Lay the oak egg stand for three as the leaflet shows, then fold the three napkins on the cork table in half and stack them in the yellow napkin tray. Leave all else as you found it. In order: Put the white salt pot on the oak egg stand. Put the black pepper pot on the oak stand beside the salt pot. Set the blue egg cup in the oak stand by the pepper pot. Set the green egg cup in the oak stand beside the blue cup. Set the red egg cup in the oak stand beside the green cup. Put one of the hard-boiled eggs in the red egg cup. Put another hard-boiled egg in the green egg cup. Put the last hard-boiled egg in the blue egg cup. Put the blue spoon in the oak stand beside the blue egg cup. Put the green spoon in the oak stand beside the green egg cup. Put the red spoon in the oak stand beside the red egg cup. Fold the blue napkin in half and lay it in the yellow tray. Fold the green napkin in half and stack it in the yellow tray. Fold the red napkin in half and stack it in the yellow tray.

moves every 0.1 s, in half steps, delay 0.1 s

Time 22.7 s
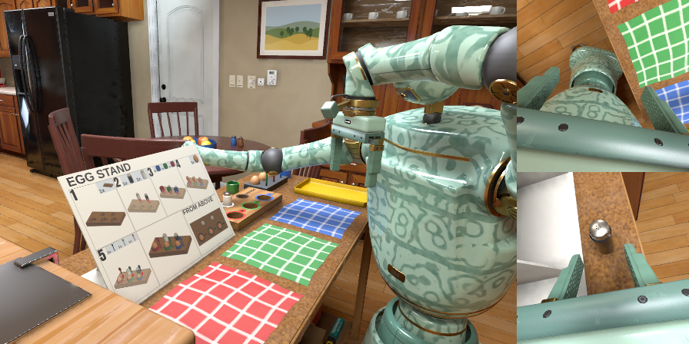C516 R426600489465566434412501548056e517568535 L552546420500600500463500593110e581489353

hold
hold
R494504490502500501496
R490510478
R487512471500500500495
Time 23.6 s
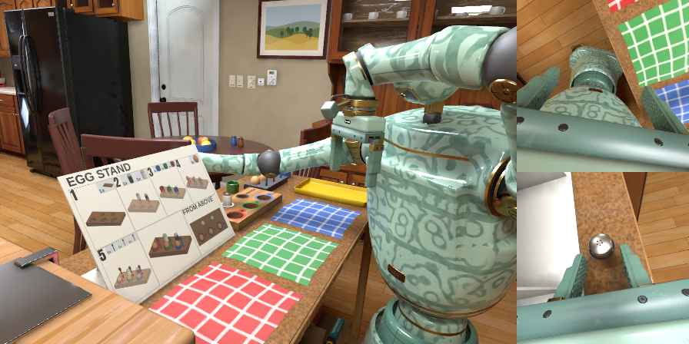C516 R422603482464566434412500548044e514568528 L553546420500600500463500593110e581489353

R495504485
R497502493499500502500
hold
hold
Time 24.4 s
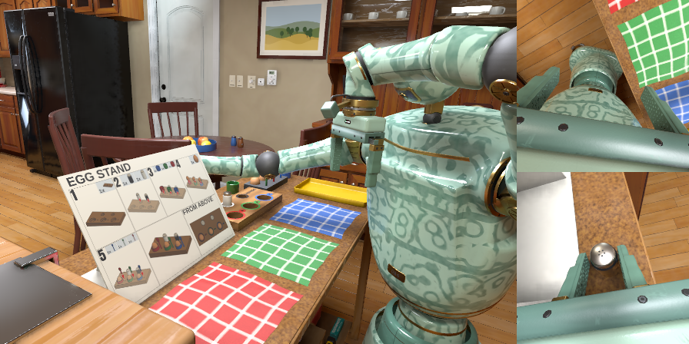C516 R421604480464566434412500548039e512568525 L553546420500600500463500593110e581489353

hold
R501498498500500500495
hold
R500498500500500500495
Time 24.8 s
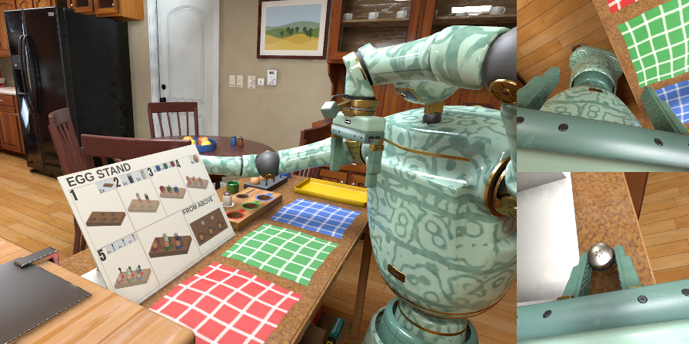C516 R421604479464566434412500548031e513568525 L553546420500600500463500593110e581489353

R502498501
hold
hold
hold
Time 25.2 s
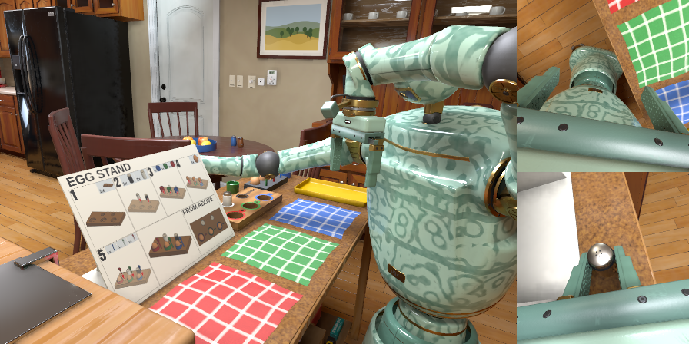C516 R421604479464566434412500548031e513568525 L552546420500600500463500593110e581489353

R504482505
R506464510
R511450521
R518446529
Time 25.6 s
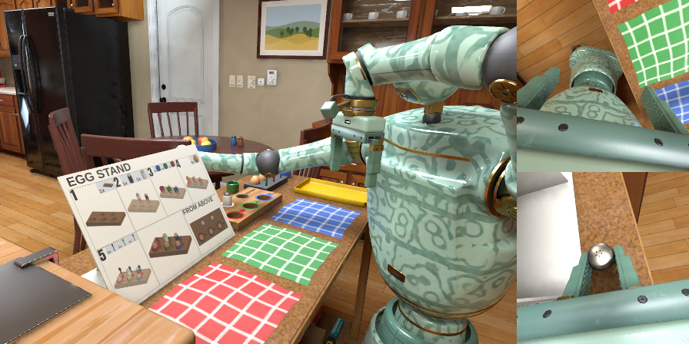C516 R422598481464566434412500548031e513567528 L552546420500600500463500593110e581489353

R527450544e520482556
R534454556
R542458570
R547464577
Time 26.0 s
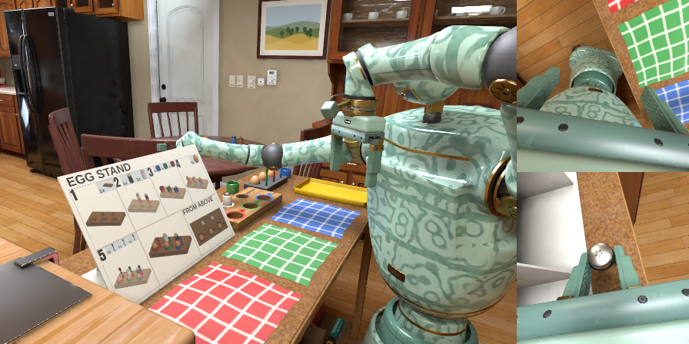C516 R429589492464566434412499548031e519564541 L553546420500600500463500593110e581489353

R550468581
R552468580498500499500
R557474581498502499500
R562482579498504499500
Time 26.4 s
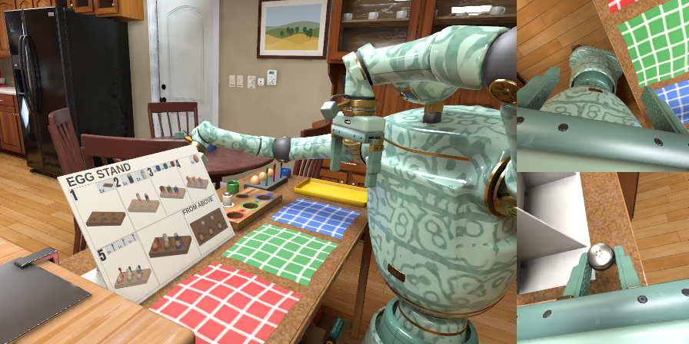C516 R438583507463566434413500548031e527561552 L552546420500600500463500593110e581489353

R567490579500504500500
R570496577500504500500
R572496571500504500500
R569496567500506500500e565360532
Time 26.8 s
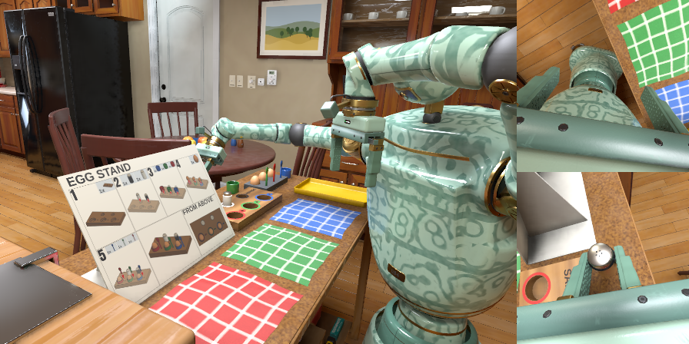C516 R451582523461566436414500552031e542549568 L552546420500600500463500593110e581489353

R565496567500508500500e565406520
R563498566498508499500e567462521
R571502556e573488523
R581504548500502500500e580496522
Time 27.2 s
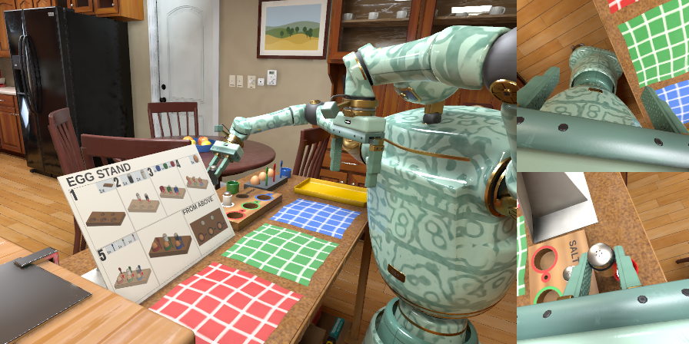C516 R464582535458566438417500556031e556528573 L552546420500600500462500593110e581490353

R587506538e585496518
R583508529e581504513
R571520521e567512509
R555534514e547520507
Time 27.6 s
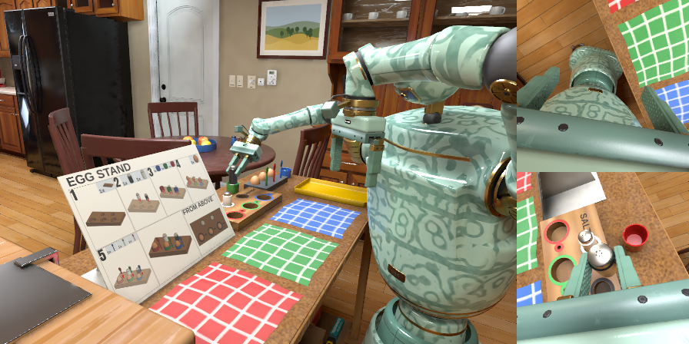C516 R481583543457566439418499557031e573527577 L553546420500600500463500593110e581490353

R534540509e529526506
R519540504e511530504
R506536501e501524503
R502528501e499520502
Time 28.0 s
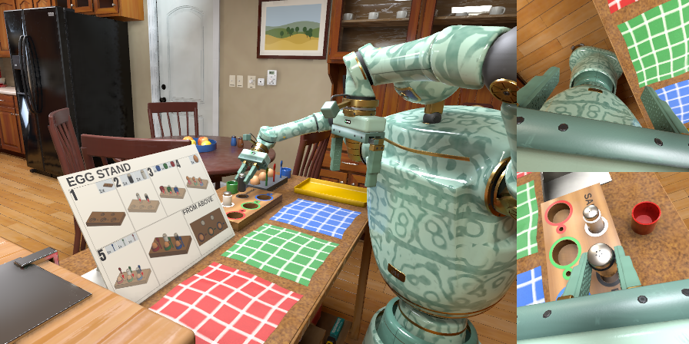C516 R488591544457566438418500557031e580533578 L553546420500600500463500593110e581489353

R502514501e502514501
R503504499
hold
hold
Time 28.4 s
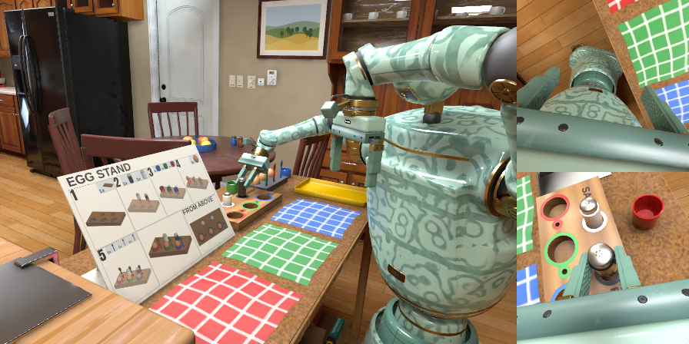C516 R488594544457566438418499557031e580536579 L553546420500600500463500593110e581490353

R502500501
R502504504499500497500
R502508504e497508501
R502512504e502516501
R502514501e502516501
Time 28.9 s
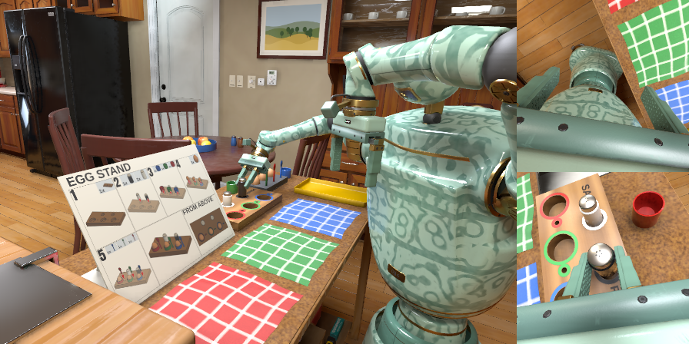C516 R488596545458566438418501557031e580537579 L553546420500600500463500593110e581489353

R502516501e497514501
R500516500e497514501
R500514500e500514500
R503514499e500514500
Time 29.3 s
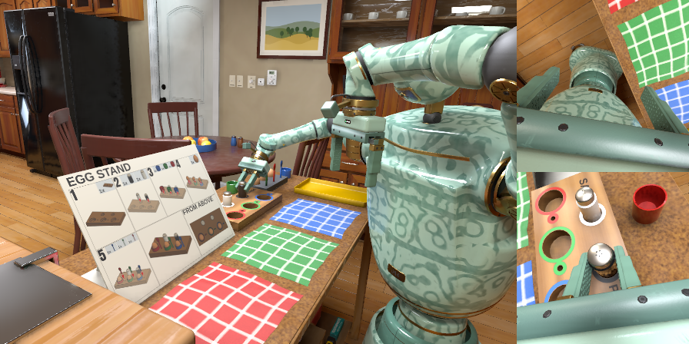C516 R488599545458566438418501557031e580539579 L553546420500600500463500593110e581489353

R503514499e500510500
R500510500
hold
hold
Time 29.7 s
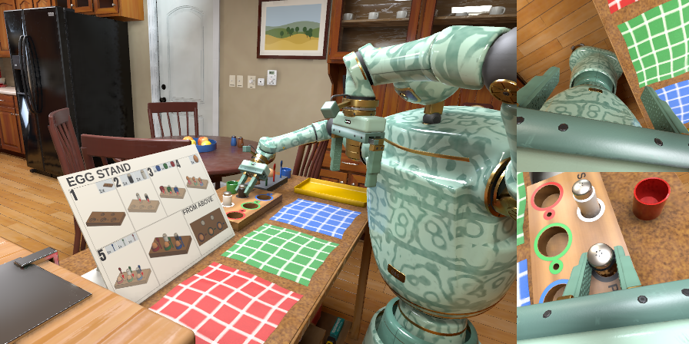C516 R488601545458566438418501557031e580541579 L553546420500600500463500593110e581489353

hold
R500504500500500500520
hold
R500502500
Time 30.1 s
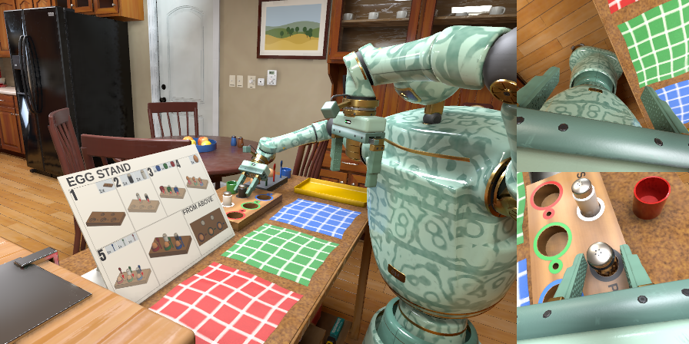C516 R488602545458566438418501557051e580541579 L553546420500600500463500593110e581490353

hold
hold
hold
R500482500
R500462500500500500503
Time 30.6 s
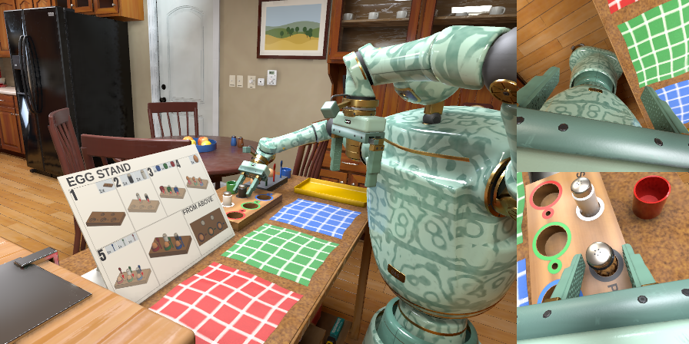C516 R488602545458566438418501557051e580541579 L553546420500600500463500593110e581490353

R502448501
R503440502500500500503
R507436511501502498500
R513438522503506495500
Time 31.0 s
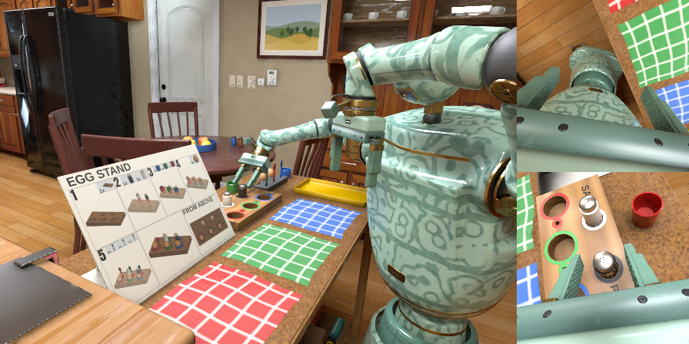C516 R488593545458566438418500557056e582539579 L553546420500600500463500593110e581490353

R519454535508512491500
R521470543513518487505
R526480550515522483500
R532486556516524481500
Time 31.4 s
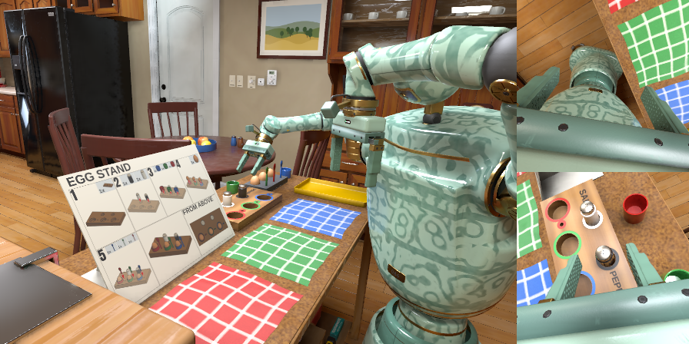C516 R492583552457572446423502563061e587533578 L553546420500600500463500593110e581490353

R534488560516524481500
R534490560516524481504
R534490560516524481500
R532488559515524483500
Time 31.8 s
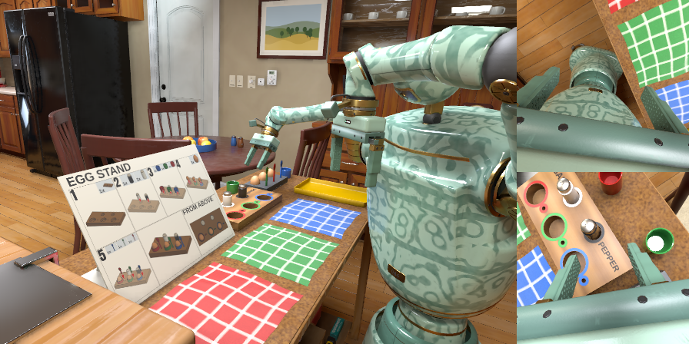C516 R498580564460583462435504576065e592525576 L553546420500600500463500593110e581490353

R534490560516524481500e511468490
R535490563516524481504
R537492566513524482500
R539494572510524483500
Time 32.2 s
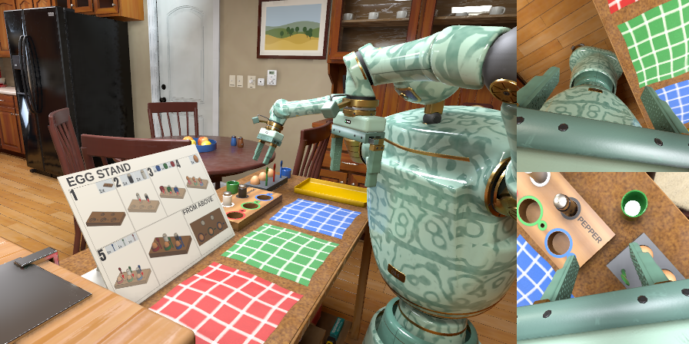C516 R505578576466591478450503586069e594517574 L553546420500600500463500593110e581489353

R540498577509526482500
R543500584506528482500
R544500587503530483500
R544502587503530483500
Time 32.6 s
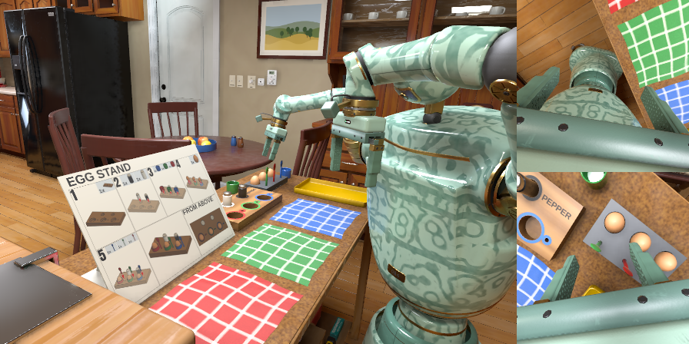C516 R513578592475596489467503594069e593512572 L553546420500600500463500593110e581489353

R544502587504528481500
R544502587504528481500e476516509
R544502587504528481500e472522511
R542504586503528483500e467528513
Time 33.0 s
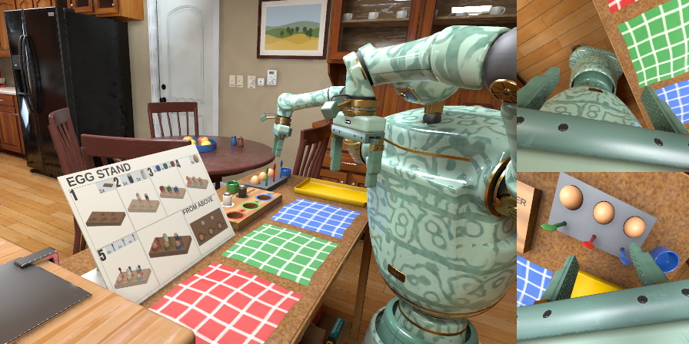C516 R522578610485599494488504599069e589512573 L553546420500600500463500593110e581489353

R541506583503530483500e463536515
R539514579505528484503e459546515
R534530567504520486500e458546512
R527544553503512490500e465550512
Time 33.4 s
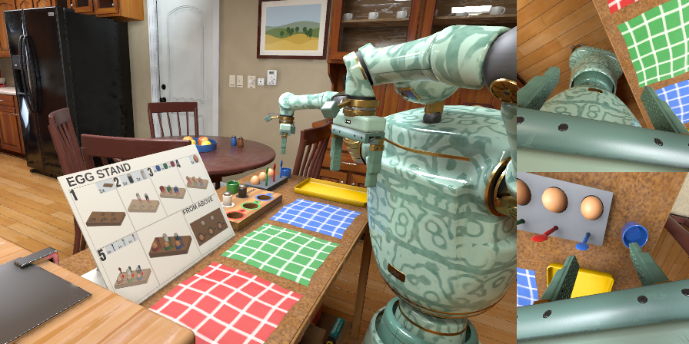C516 R531580628496600498509503600069e582520576 L553546420500600500463500593110e581489353

R518554536503506495500e478550510
R513558524501502498503e485544505
R509552517500500500503e486536503
R506542513
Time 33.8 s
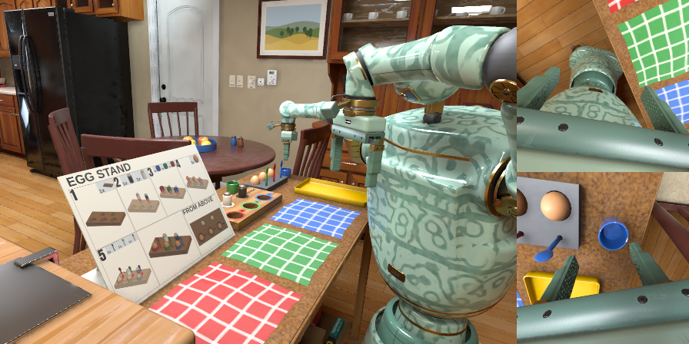C516 R536592637500600498515502599072e575532578 L553546420500600500463500593110e581489353

R504532509
R503524507
R502512504
hold
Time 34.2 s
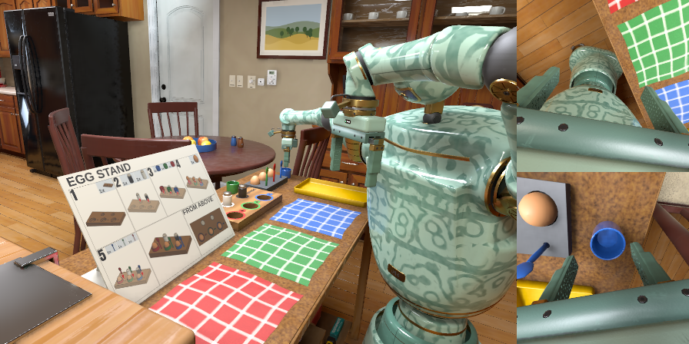C516 R536598639500600498515502599072e574535578 L553546420500600500463500593110e581489353

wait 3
R500500500
hold
hold
R501500498
hold
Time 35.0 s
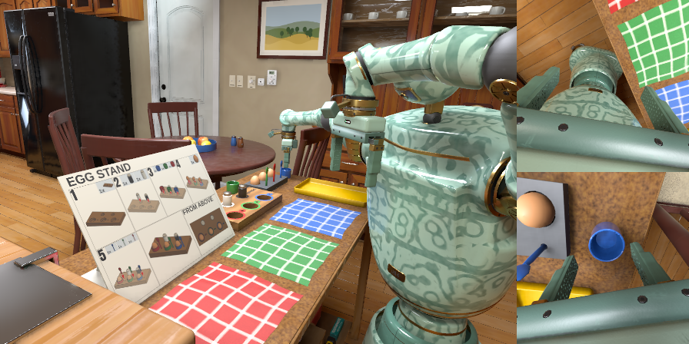C516 R536598639500600499515501599072e573535578 L553546420500600500463500593110e581489353

hold
R500508504502500501497
R498518508502498501496
R498524508502498501500
